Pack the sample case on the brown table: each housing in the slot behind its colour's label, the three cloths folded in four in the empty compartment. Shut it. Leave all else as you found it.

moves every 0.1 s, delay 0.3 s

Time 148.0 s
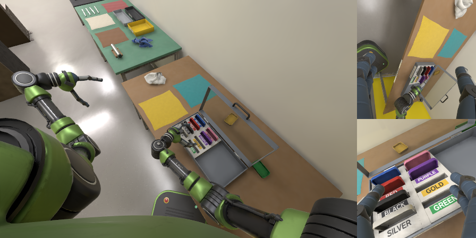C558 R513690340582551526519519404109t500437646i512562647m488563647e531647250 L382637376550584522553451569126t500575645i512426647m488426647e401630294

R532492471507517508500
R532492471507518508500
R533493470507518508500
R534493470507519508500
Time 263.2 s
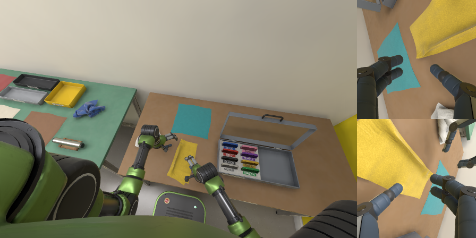C558 R511715306461568562464427558045t500468645i512530647m488531647e563647205 L484714340566570529445571455044t500531646i512470647m488470647e441652248

R504500502505482493500 L500499495508517503500
R504500502505482493500 L500500495508517503500
R504500503505483493500 L500500495509517503500
R504500503505483493500 L500500495509517503500
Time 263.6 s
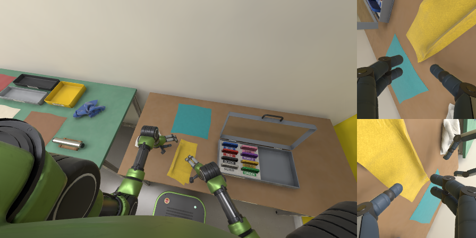C558 R512715307454567558450427545045t500468645i512530647m488531647e562647205 L484715339569569523436572473044t500531646i512470647m488470647e441652247

R503500503505483493500 L500500495509518503500
R503500502505482493500 L501500495508518504500
R502501502504482493500 L501500495508517504500
R502501503504482493500 L501500496508517504500
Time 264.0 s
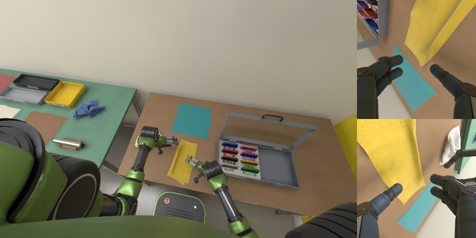C558 R514715308447569550434430526045t500468645i512530647m488531647e560648205 L484715337570570514430571498044t500531646i512470647m488470647e441652245

R501501503504482493500 L501500495508517504500
R501501503504483493500 L501500495508517504500
R501501502504483492500 L501500495508517504500
R501500503505483492500 L501500495508517504500
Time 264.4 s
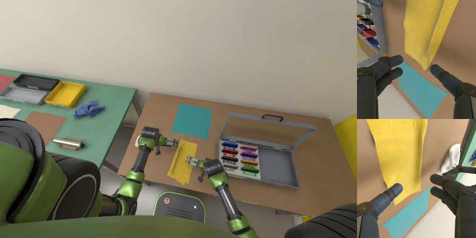C558 R514715309443570542425434509045t500468645i512530647m488531647e559648206 L484715335569572507428567518044t500531646i512470647m488470647e441652245

R501500503505482492500 L501500495508517504500
R501501503504483493500 L501501495507516504500
R500501502503488495500 L501501497505511503500
L500500498503506501500
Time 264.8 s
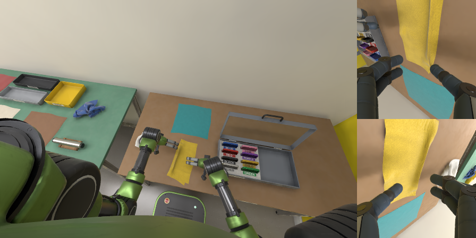C558 R515716310441574532419442486045t500468645i512530647m488531647e557649209 L485715334566575498432560542044t500531646i512470647m488470647e440651244

hold
hold
hold
hold
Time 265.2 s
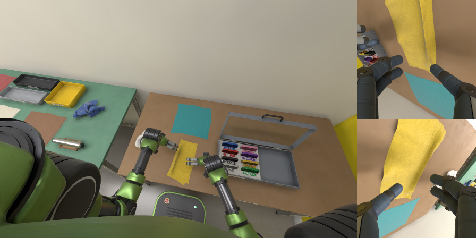C558 R515716311442577527419448474045t500468645i512530647m488531647e557649210 L485716333563578495436555553044t500531646i512470647m488470647e440651243

R500499499
hold
R499499499
R499499499
hold
R500499499
hold
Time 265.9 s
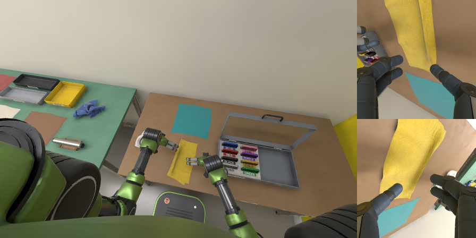C558 R515716311442577527419448474045t500468645i512530647m488531647e557649210 L485716333563577495436556553044t500531646i512470647m488470647e440651243

hold
R500500500501494498500 L501500498503506502500
R500500502502488495500 L502500496505512503500
R499501503503484493500 L502501495507516504500
R499501503504483492500 L501501495508517505500
R499501503504482492500 L501501495508517505500
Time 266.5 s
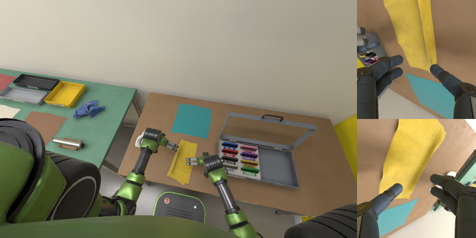C558 R515716311442577525419449470045t500468645i512530647m488531647e557649210 L485716332562578494438554557044t500531646i512470647m488470647e440651243

R499501503504482492500 L502501495508517505500
R499501503504482492500 L503501495508517505500
R499501503504483492500 L503501494508517505500
R499501503504483492500 L502501494507517505500
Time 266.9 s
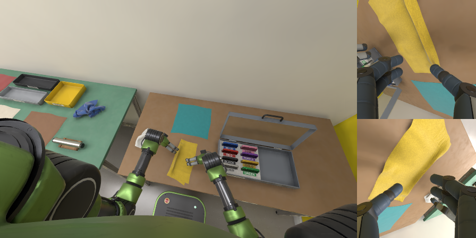C558 R514717312445582516423458451045t500468645i512530647m488531647e556650213 L485716331555583489448545573044t500531646i512470647m488470647e439651242

R498502502504483492500 L502502494507517505500
R498503502504483492500 L502503493507517505500
R497504502504483492500 L503504493508517505500
R497506503504483492500 L503506493508517505500
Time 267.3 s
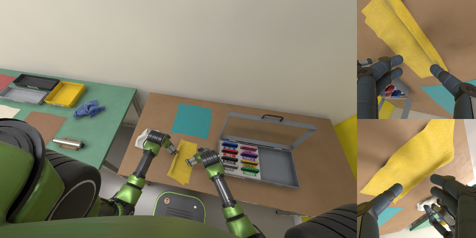C558 R514717314450586509432468434045t500468645i512530647m488531647e556650215 L486717329547587486463534586044t500531646i512470647m488470647e439651241

R496508502504483492500 L504508494508517505500
R496510502504483492500 L504510493507517505500
R496510503504483492500 L504511494507517505500
R496512504504483491500 L505512493507516505500
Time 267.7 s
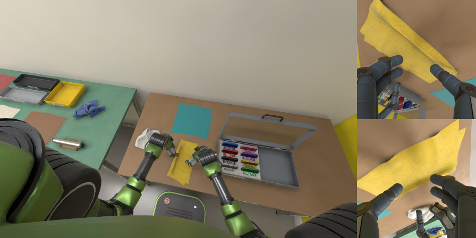C558 R513719315458591503445478419045t500468645i512530647m488531647e555651218 L487719327538591485480524595044t500531646i512470647m488470647e437651240

R496512504504484491500 L505513494508516505500
R495513504504484492500 L505513494508516505500
R495513504504485492500 L504513494508516505500
R495515504504487493500 L504515495507513504500
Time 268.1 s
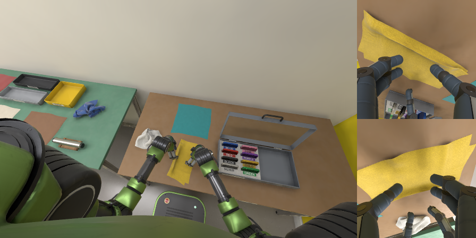C558 R512724316467595500462486409045t500468645i512530647m488531647e555651221 L488723325529595486499515599044t500531646i512470647m488470647e436651239

R496517503503489494500 L505517496505510503500
R497518502 L505519497503506502500
R497517501501497499500 L504517498
R498512499 L502512498
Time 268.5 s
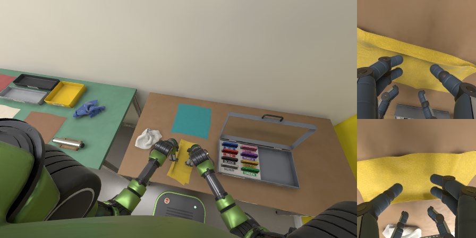C558 R511729318477597499478494403045t500468645i512530647m488531647e554652224 L490729324521597490517506598044t500531646i512470647m488470647e435651239

R499506499
hold
hold
R500500499 L500500499
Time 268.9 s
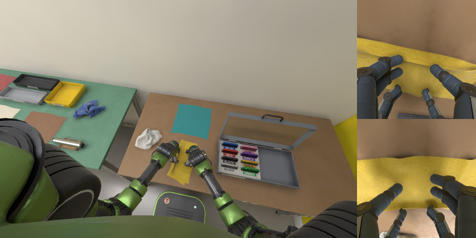C558 R510735318479598499482495402045t500468645i512530647m488531647e553652227 L491734323519598491520505598044t500531646i512470647m488470647e436651240

R499503499 L500502499
R499505499 L501505499
R498506499 L501507499
R498506500 L502507499
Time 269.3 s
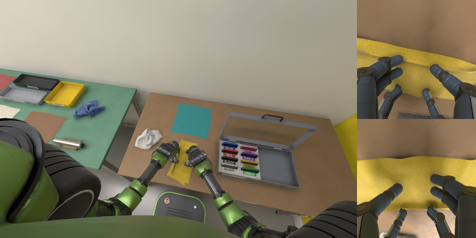C558 R510735318479598499482495402045t500468645i512530647m488531647e553652227 L491735323519598491520505598044t500531646i512470647m488470647e436651241

R499505500 L501505499
R499505499 L501504499
Lt500501500
R500504498 L500503499
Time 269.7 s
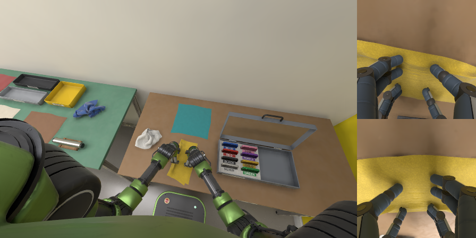C558 R509737319479598499482495402044t500469645i512531647m488531647e552652228 L492737323519598491520505598044t500531646i512470647m488470647e436651241

R500503498 L500502499i500499500
Rt500503501i500496501m500496500 Lt500496500i500504500m500504500
Rt500504500m500495500 Lt500495500i500505500m500505500
Rt500504500i500495500m500495500 Lm500505500
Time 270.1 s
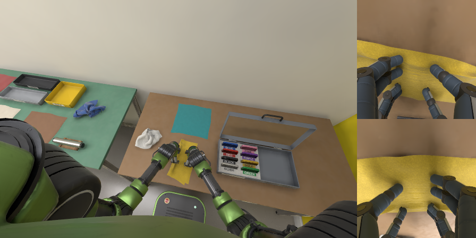C558 R509737319479598500482496402045t500469645i512530646m488531647e552652229 L492737324519598492520504598044t500531645i512470647m488470647e436651242

Rt500505500i500494500m500495500 Lt500495500i500505500m500505500
Rt500505500m500495500 Lt500495500i500505500m500505500
Ri500495500m500495500 Li500505500m500505500
R501503499t500505500i500495500m500495500 Lt500495500i500505500m500505500
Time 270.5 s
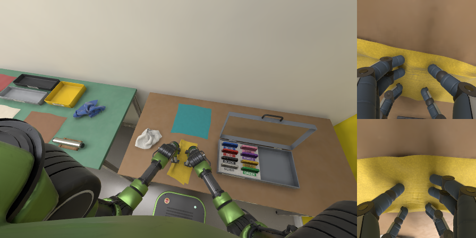C558 R509737319479598500482496402039t500472645i512529647m488526647e552652229 L492737324519598491520505598036t500527645i512473647m488474647e436651242

Rt500505500i500495500m500495500 L500503499t500496500i500505500m500505500
Ri500495500m500495500 Lt500496500m500505500
Rt500504500i500495500m500495500 L499502499t500496500i500504500m500505500
Rt500504500i500495500m500495500 Lt500496500i500504500m500505500
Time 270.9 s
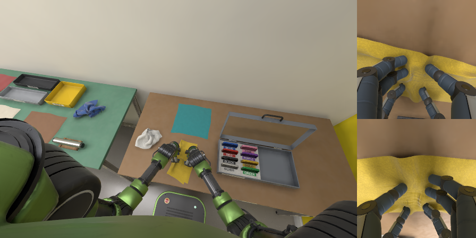C558 R509737319479598499482495402030t500477645i512527647m488520647e552652229 L492737324519598491520505598026t500522645i512477646m488480647e436651242

Rt500504500i500495500m500495500 Lt500496500i500504500m500505500
Rt500504500i500499500m500495500 L500503499t500496500i500504500m500505500
Rt500504500m500495500 Lt500496500i500504500m500506499
Rt500504500m500495500 Lt500496500i500504500m500506499
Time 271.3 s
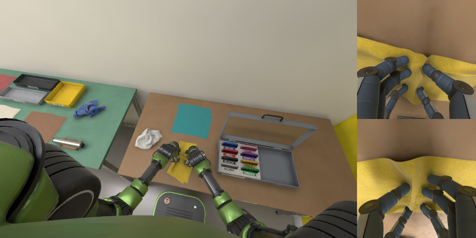C558 R509737319479598499482495402021t500482645i512526647m488514647e552652229 L492737324519598491520505598018t500518645i512480646m488486647e436651242

Rt500504500m500495500 L499502499t500496501i500499501m500506500
Rt500504500i500500501m500495500 Lt500496500m500505500
Rt500504500m500494500 Lt500495500m500505500
R500503498t500504500m500494500 Lt500494500m500506500
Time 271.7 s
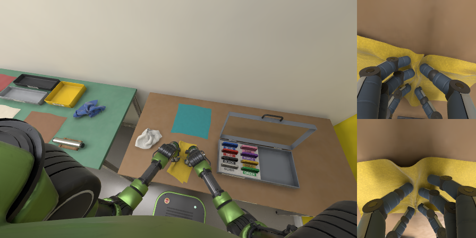C558 R509737319479598499482495402014t500486645i512526646m488509647e552652229 L492737323519598491520505598009t500513645i512482646m488491646e436651242

Rt500505500m500495500 Lm500506500
Rt500505500 L499503499
Rt500506500 Lt500488494i500509497m500511495
Rt500506497i500495499m500492497 Lt500477487i500518493m500520489
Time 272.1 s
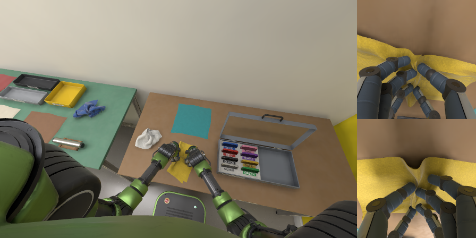C558 R509737319479598499482495402008t500490646i512526647m488504648e552652229 L492737324519598491520505598004t500510646i512482646m488495648e436651242

R501504498t500517491i500485496m500483492 Lt500470481i500524490m500525485
Rt500526483i500477492m500475486 L499502499t500472482
R501503498t500529481i500479492m500473484 Li500518492
Rt500528482 L499502498
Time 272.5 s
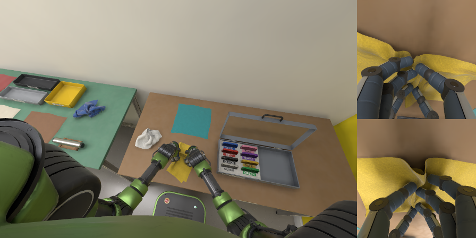C558 R509737319478598500482496402004t500492646i512522646m488504648e552652229 L492737324520598491520504598000t500506645i512488644m488495648e436651242

Rt500525484i500492497
L499503498
hold
hold
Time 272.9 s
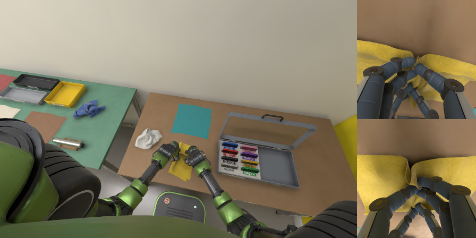C558 R509737319478598500482496402000t500496644i512509642m488505648e552652229 L492737324520598492520504598000t500506644i512489644m488495648e436651242

R501501497 L499500498
R502497498 L499496498
R502493498 L499492499
R502490498 L499489499t500475484i500516493
R501486499t500520488i500496498m500476487 L499487500
R501485499t500514493i500500501m500481490 L500485500t500485492i500507497m500521489
R501483499t500510496i500503502m500484493 L500483500t500491495i500502499m500517491
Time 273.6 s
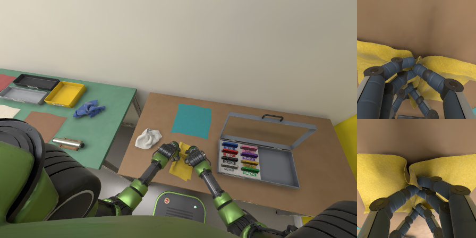C558 R509736319478598499482495402000t500496643i512510642m488505649e552652228 L492736323519598491520505598000t500502643i512490644m488495648e436651241

R502482499i500503501 L500481500t500494498i500499501m500514494
R502480500i500501500 L500480500
R502479500t500510495m500483492 L500479500i500502499
R503478500 L500478500t500493497
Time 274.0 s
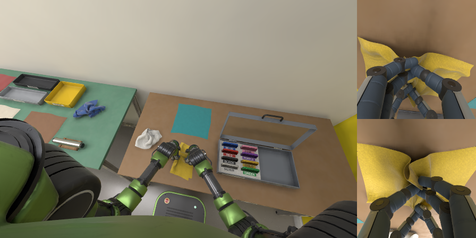C558 R509731319479598499482495402000t500497643i512511644m488506649e553652226 L492731323519598491520505598000t500499641i512494643m488496648e435651240

R504477500 L501477501m500515493
R504476501 L502475502
R505475501t500513493i500497499m500481490 L503474502t500490495i500505498m500517491
R506474502t500516491i500495498m500479489 L504474503t500488493i500508497m500520490
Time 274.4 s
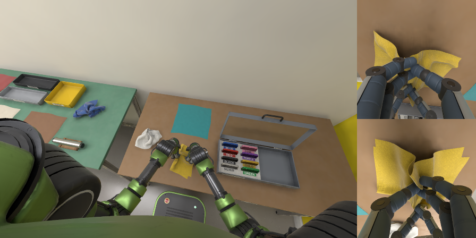C558 R510724319479598499482495402000t500497644i512513644m488506649e554652225 L492724324519598491520505598000t500499642i512492644m488496648e434651239

R508474503t500518489i500493497m500476487 L505474503t500485491i500510496m500522488
R509474503t500520487i500491496m500474485 L507474504t500483489i500511495m500524487
R510475503t500522485i500489495m500472484 L508474504t500480487i500513494m500526485
R510475503t500523484i500489495m500471483 L508474505t500479486i500513493m500527484
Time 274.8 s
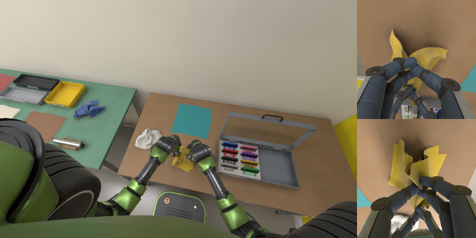C558 R512715320478598499482495402000t500498644i512512644m488506649e554651224 L493715325519598491520505598000t500499642i512493644m488496648e434651239

R509475504t500521487i500491497m500473485 L509474505
R510476505t500515491i500495498m500478488 L510475505t500485491i500509496m500521488
R510477505t500510495i500500501m500482491 L510477505t500490494i500504498m500517491
R509478505t500509496i500501501m500483492 L509478504t500494497i500501499m500513493
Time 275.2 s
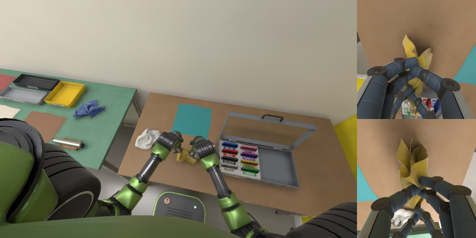C558 R515705322478598499482495402000t500499643i512511643m488506649e553652224 L496705327519598491520505598000t500498642i512494643m488497648e436651242

R509479504 L509479504i500502499
R508480504 L509480504
R508482504 L508482504
R507485503i500498499 L507485503
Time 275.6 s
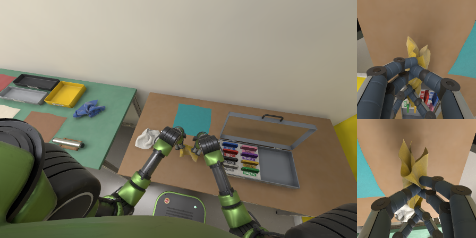C558 R518698323478598499482495402000t500499643i512513644m488506649e553652225 L499698328519598491520505598000t500498642i512493644m488497648e437651244

R506487502 L506487502
R504491501 L504491501
hold
hold
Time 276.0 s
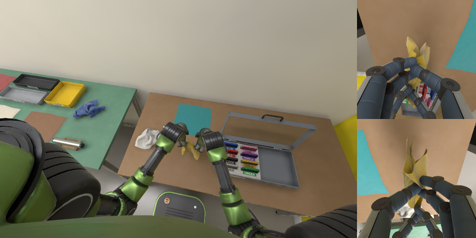C558 R521691325478598499482495402000t500499643i512513644m488506649e552652226 L502691330519598491520505598000t500498642i512492644m488497648e440652248

hold
hold
hold
hold
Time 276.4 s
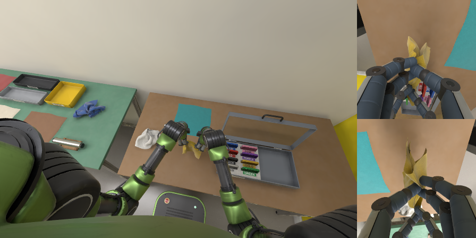C558 R522689326479598499482495402000t500499643i512513644m488506649e552652227 L503689330519598491520505598000t500498642i512492644m488497648e440652249

Li500503499
Lt500502500i500497501m500504497
Lt500520503i500485502m500486499
Lt500532503i500479502m500474500
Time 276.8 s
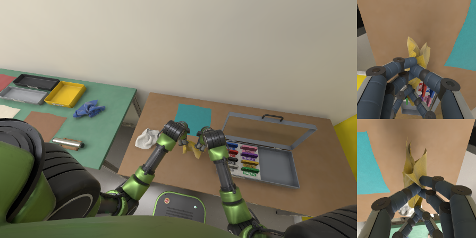C558 R522689326479598499482495402000t500499643i512513644m488506649e552652227 L503689331519598491520505598000t500498642i512492644m488497648e440652249

Li500478502m500477500
Lt500520501m500480500
hold
hold
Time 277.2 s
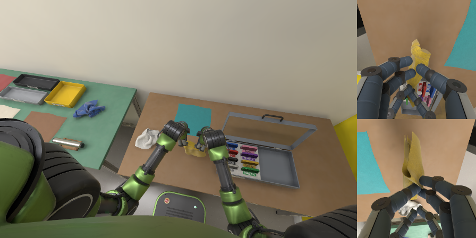C558 R522689326479598499482495402000t500499643i512513644m488506649e552652227 L503689331519598491520505598024t500520645i512477646m488482647e440652249

hold
hold
Lm500499500
L500499500
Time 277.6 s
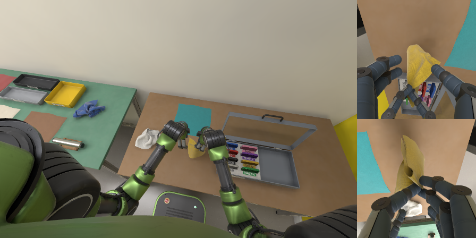C558 R522689326479598499482495402000t500499643i512513644m488506649e552652227 L503689331519598491520505598049t500534646i512467647m488468647e440652249

hold
hold
hold
L500499500
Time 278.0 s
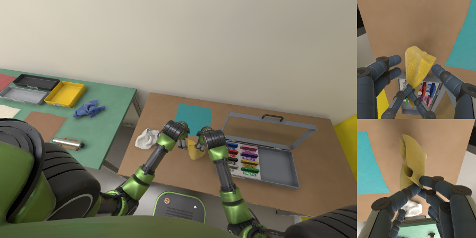C558 R522689326479598499482495402000t500499643i512513644m488506649e552652227 L503689331519598491520505598050t500534646i512467647m488467647e440652249

hold
hold
L500499500
hold
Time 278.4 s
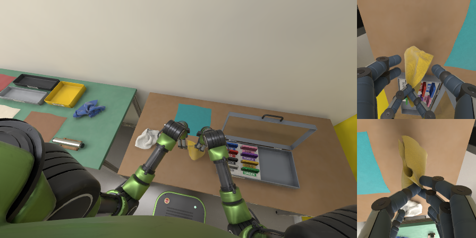C558 R522689326479598499482495402000t500499643i512513644m488506649e552652227 L503689331519598491520505598050t500534646i512467647m488467647e441652249

hold
hold
hold
hold
